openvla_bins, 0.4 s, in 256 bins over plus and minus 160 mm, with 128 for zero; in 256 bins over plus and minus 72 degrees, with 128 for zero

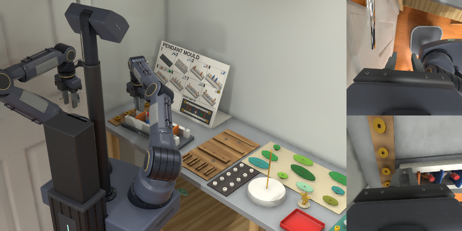R -157 -36 2325, 0 86 52, 79 32 -53, 21. L -422 -51 2056, 0 85 52, 79 32 -53, 40. Camera 1236, 0 -85 -52

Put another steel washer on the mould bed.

130 113 117 128 128 128 49 128 128 128 128 128 128 94
